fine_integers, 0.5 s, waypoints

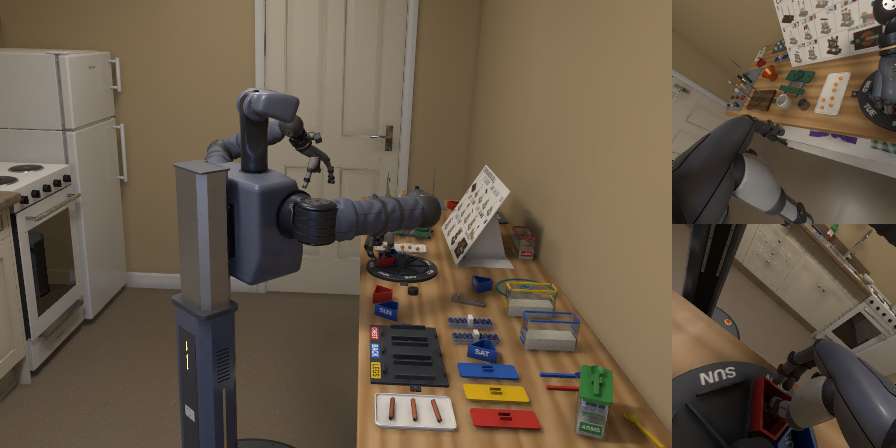R 521 -30 42, -5 4 -100, -74 67 7, 14, tips 15 32 124, 24 61 125, 6 62 125, -10 40 66, -22 39 59. L 460 200 254, 0 0 -100, -100 0 0, 96, tips 15 12 123, 23 -106 124, 6 -106 125, -10 -40 66, -21 -39 60. Base. Camera -924 -1321 744, 66 69 -29, 72 -69 3
52138,-3026,4162,12591,-28408,-929,1436,1507,3210,12409,2424,6118,12496,635,6174,12546,-999,4033,6625,-2172,3903,5916,46034,19984,25383,22227,-22176,-40,9600,1509,1229,12299,2322,-10555,12428,612,-10617,12530,-969,-3977,6585,-2139,-3869,6000,0,0,0

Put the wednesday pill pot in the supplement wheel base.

48914,-5819,8973,12590,-28409,-928,1467,1503,3223,12408,2428,6077,12496,641,6241,12546,-1002,4035,6625,-2155,3907,5944,46017,20041,25371,22207,-22158,-51,9600,1502,1196,12309,2260,-10566,12424,618,-10618,12530,-976,-3981,6560,-2101,-3866,6017,16,0,7
